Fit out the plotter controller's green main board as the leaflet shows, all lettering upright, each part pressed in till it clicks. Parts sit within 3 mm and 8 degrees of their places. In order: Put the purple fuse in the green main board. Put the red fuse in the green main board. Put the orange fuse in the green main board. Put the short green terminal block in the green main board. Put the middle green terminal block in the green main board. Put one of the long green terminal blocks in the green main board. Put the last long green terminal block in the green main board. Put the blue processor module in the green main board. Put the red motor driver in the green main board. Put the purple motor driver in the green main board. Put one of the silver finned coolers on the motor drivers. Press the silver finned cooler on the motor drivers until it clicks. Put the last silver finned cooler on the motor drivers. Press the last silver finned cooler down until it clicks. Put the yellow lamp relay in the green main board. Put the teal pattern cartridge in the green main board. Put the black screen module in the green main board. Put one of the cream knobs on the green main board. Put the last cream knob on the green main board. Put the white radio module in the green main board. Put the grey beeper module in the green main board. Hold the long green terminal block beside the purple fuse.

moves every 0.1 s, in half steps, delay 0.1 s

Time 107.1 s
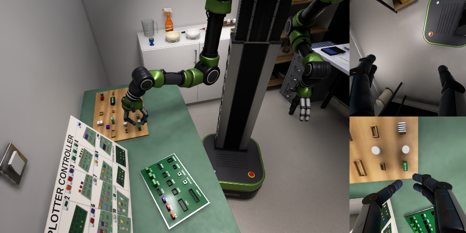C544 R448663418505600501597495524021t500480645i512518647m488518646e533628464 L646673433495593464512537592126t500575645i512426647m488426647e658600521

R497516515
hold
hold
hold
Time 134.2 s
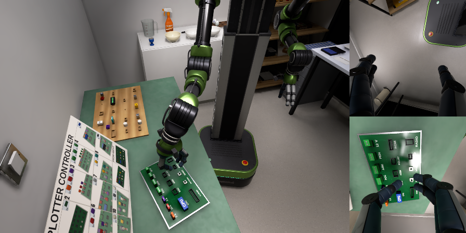C544 R492658352511599502585490552023t500480645i512520647m488520647e522611441 L641673459495593463513537592126t500575645i512426647m488426647e653600546

hold
hold
hold
hold
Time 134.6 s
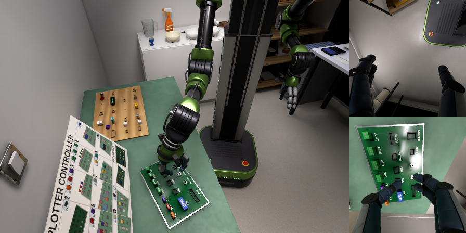C544 R492659349511599503585489552023t500480645i512520647m488520647e522612440 L642673457495593464513536592126t500575645i512426647m488426647e653599545

R502502498
hold
hold
hold
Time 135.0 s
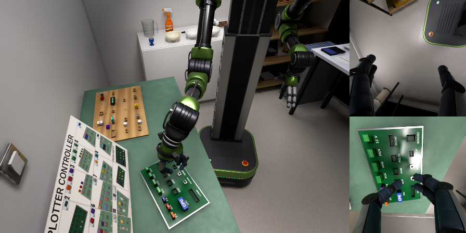C544 R492659349511599503585489552023t500480645i512520647m488520647e522611441 L641673457495593464513537592126t500575645i512426647m488426647e653600545

hold
R489498517500506500500t500498500i500502500m500502500
R478498531500512502500
R458500553500516502500t500498500
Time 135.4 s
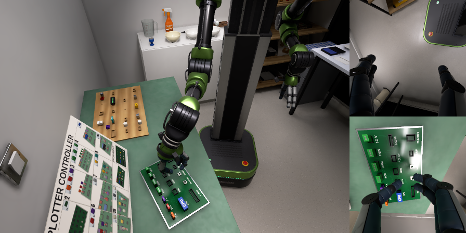C544 R492659350511599503585489551024t500479645i512520647m488520647e522612441 L641673457495593464513537592126t500575645i512426647m488426647e653600546

R440500575498518502500 L500500500
R420502600498518502500
R404502621500518502500
R395502636500518502500
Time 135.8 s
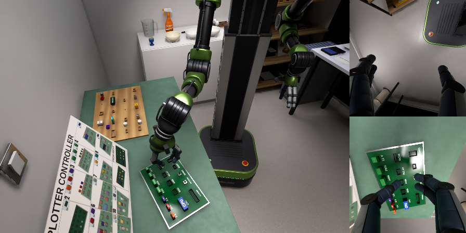C544 R484659360510600501590491543027t500477645i512522647m488521647e520616448 L641673457495593464513537592126t500575645i512426647m488426647e653600545

R390502641500516502500
R386502643500516502500
R386502643503514504500
R387504645503514504500
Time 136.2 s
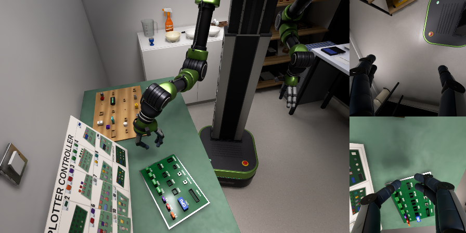C544 R466660382509600500593491535027t500477645i512522647m488521647e518622462 L641673457495593464513537592126t500575645i512426647m488426647e653600545

R387504645503512504500
R387504645500512502500
R386504643500512502500
R386504643500512502500
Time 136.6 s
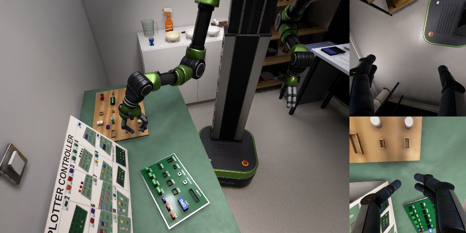C544 R447661404508600500596492528027t500477645i512522647m488521647e516624472 L641673457495593464513537592126t500575645i512426647m488426647e653600545

R386504643500512502500
R386504643501512504500
R386504643503512504500
R386504643503514504500
